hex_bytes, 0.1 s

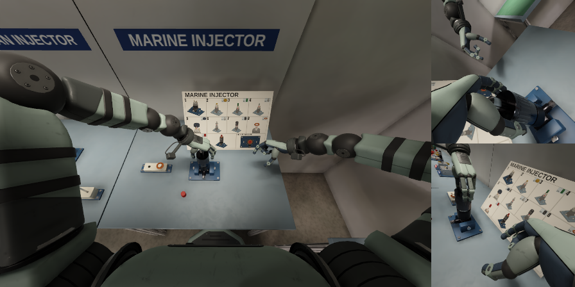R 181 520 297, -49 82 -28, -51 0 86, 36, tips 12 6 104, 13 72 106, 5 37 62, -8 34 55. L -53 529 312, -1 100 -1, -100 -1 -5, 63, tips 13 -1 105, 20 -77 105, 6 -76 105, -8 -34 53. Base. Head 0 54. Camera 678, 0 82 58, 100 0 0

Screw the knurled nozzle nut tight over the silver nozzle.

8008008008008008008DA8008008008008008008008008008008008007FC8067FE7FD80B58D389800800800800800800800800800800800800800800800800800
